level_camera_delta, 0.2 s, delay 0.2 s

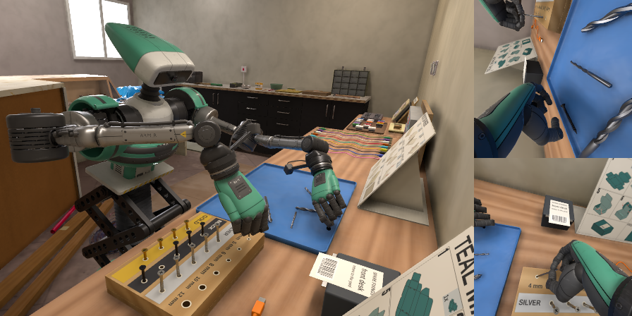R 39 335 536, 5 93 36, 65 25 -72, 0, tips 18 37 106, 19 51 108, 7 44 68, -10 42 60, -22 41 55. L 275 396 669, 52 81 -27, 48 -1 88, 16, tips 17 -25 106, 17 -69 107, 6 -43 74, -10 -40 66, -22 -39 60. Base. Camera 426, 1 32 95, 100 -4 0

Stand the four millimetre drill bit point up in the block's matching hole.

R500503500500500500501t501503499i501496497m500500500r500500499l500500500 L500500500500500500501t499500500i500500500m500499499r500500500l500500500 B500500500
